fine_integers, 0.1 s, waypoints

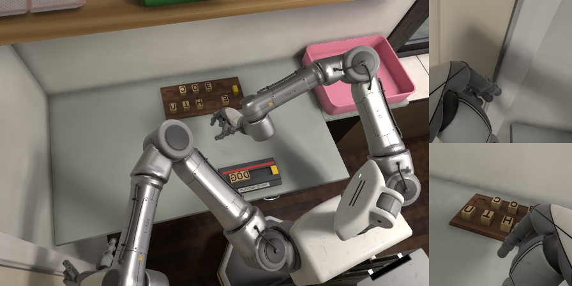R 543 161 94, 7 45 -89, 98 -18 -1, 27, tips 14 21 134, 16 80 135, 7 47 80, -11 44 71. L 268 654 236, 74 4 -67, 13 -99 8, 104, tips 9 10 133, 25 -112 135, 6 -113 135, -11 -113 131. Base. Camera 69 463 1137, 37 -24 -90, -41 -91 7
54309,16081,9383,-21456,-17767,-5063,2694,1365,2050,13387,1632,8047,13540,683,4682,8011,-1063,4352,7111,26832,65413,23634,28398,2416,12680,10370,877,992,13309,2491,-11245,13485,649,-11256,13531,-1138,-11318,13131,0,0,0

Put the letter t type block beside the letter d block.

68011,19448,7717,-22191,-18267,-4172,2682,1396,2040,13391,1631,8091,13536,665,4701,7954,-1064,4352,7027,26826,65439,23622,28395,2408,12699,10370,877,986,13311,2492,-11249,13484,649,-11251,13532,-1139,-11317,13131,-2,-31,-1
